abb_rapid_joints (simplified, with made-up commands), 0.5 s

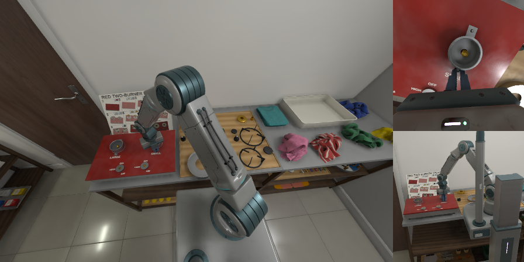R joints -35 39 12 106 -11 36 29, 421 346 91, -1 1 -100, 41 -91 -1, 8. Torso joints 554. Base. Camera -1 144 760, 63 -6 -78, -9 -100 0
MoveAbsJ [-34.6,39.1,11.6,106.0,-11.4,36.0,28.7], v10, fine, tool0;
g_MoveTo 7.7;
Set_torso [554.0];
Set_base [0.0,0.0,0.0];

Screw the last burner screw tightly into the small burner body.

MoveAbsJ [-47.7,39.2,-4.5,105.0,5.4,36.0,76.9], v150, fine, tool0;
g_MoveTo 0.0;
